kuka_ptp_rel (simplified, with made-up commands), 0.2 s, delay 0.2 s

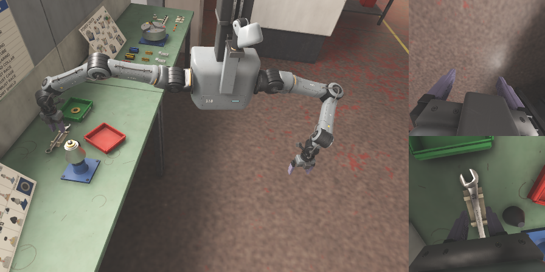R joints 156 66 94 61 32 48 129, 66 -863 962, 0 1 -100, 22 97 1, 40. L joints -10 81 -11 119 -75 -18 116, 297 444 843, 0 0 -100, 0 -100 0, 94. Torso joints 424. Base. Camera 1147 -259 2043, -68 12 -72, 9 99 8

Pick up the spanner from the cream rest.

R: PTP_REL {A1 -0.85, A2 1.08, A3 1.18, A4 -0.63, A5 -0.70, A6 -0.40, A7 -0.32}
L: PTP_REL {A1 -0.05, A2 0.10, A3 0.05, A4 -0.02, A5 0.05, A6 0.07, A7 -0.03}
